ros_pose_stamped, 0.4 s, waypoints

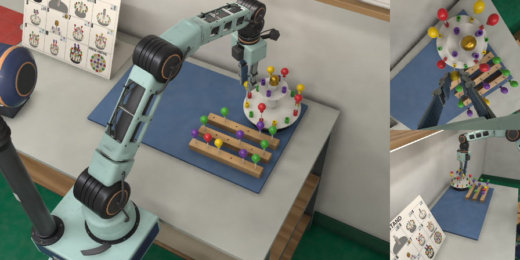R 612 -116 181, -1 0 -100, -43 -90 0, 24. Base. Camera -441 -613 1421, 51 35 -78, 50 -87 -6
pose: {position: {x: 0.6117, y: -0.1159, z: 0.1812}, orientation: {x: 0.975, y: -0.220, z: -0.003, w: 0.001}}
gripper: {position: 0.0236}
base: {forward: 0.0000, left: 0.0000, turn_left: 0.000}

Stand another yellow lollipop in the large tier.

pose: {position: {x: 0.6120, y: -0.1168, z: 0.1740}, orientation: {x: 0.975, y: -0.220, z: 0.000, w: 0.006}}
gripper: {position: 0.0202}
